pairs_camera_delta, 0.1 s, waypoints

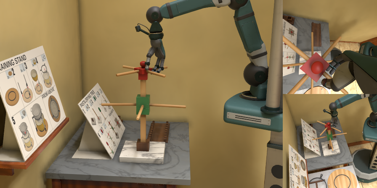R 39 -108 1714, -41 90 -15, 66 41 63, 24, tips 15 28 124, 21 66 125, 4 66 125. Base. Camera 754, 0 -97 -26

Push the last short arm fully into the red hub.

position x=+17 y=-34 z=+3 grip=-1 thumb thumb_x=+0 thumb_y=+0 thumb_z=+0 index index_x=+0 index_y=+0 index_z=+0 middle middle_x=+0 middle_y=+0 middle_z=+0 | base forward=-1 left=+0 turn_left=+0.0
